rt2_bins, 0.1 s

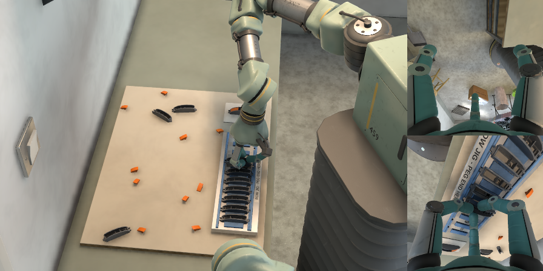R 281 -303 866, 10 1 -100, 91 -41 9, 12, tips 0 -12 130, 14 5 133, -14 5 133. L 522 292 1105, 0 0 -100, 0 -100 0, 142, tips 0 82 147, 71 -41 147, -71 -41 147. Base. Camera 722 750 2113, -21 -67 -71, -95 31 -1

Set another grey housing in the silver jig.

0 128 128 128 135 128 128 255 128 128 128 128 128 128 128 128 128 128 128 128 128 128 128 0 128 128 128 128 128 128 128 128 128 128 128 128
